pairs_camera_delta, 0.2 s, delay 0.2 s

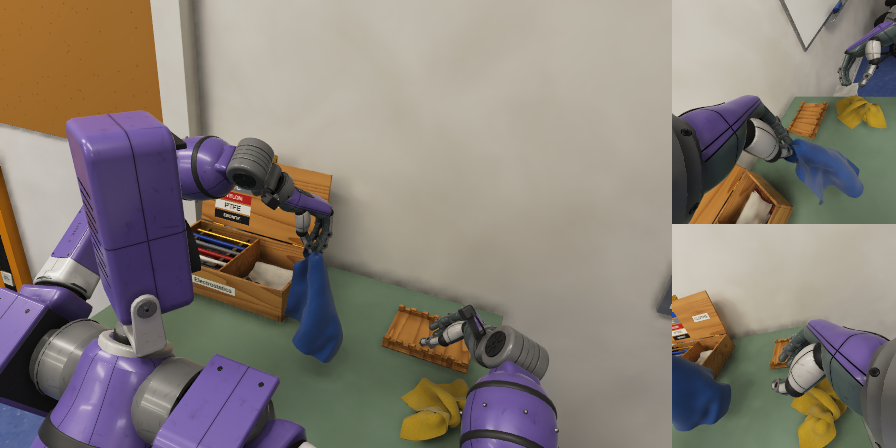R 180 209 879, -66 35 66, 57 -34 75, 30, tips 15 25 124, 21 69 125, 4 69 125, -12 69 121. L -41 46 927, 3 87 50, -89 25 -39, 0, tips 15 -40 125, 21 -53 125, 4 -51 127, -12 -47 122. Base. Camera 787, 6 -89 -46

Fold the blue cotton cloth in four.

R: position x=-41 y=-17 z=+16 rotation rx=+1.7 ry=+2.0 rz=+3.8 grip=-1 thumb thumb_x=+0 thumb_y=+0 thumb_z=+0 index index_x=+0 index_y=+0 index_z=+0 middle middle_x=+0 middle_y=+0 middle_z=+0 | L: position x=-22 y=-34 z=+14 rotation rx=+1.4 ry=-10.8 rz=-6.3 thumb thumb_x=+1 thumb_y=-12 thumb_z=-5 index index_x=-1 index_y=+6 index_z=-2 middle middle_x=+0 middle_y=+5 middle_z=-3 ring ring_x=+0 ring_y=+0 ring_z=+0 | base forward=+0 left=+0 turn_left=+0.0
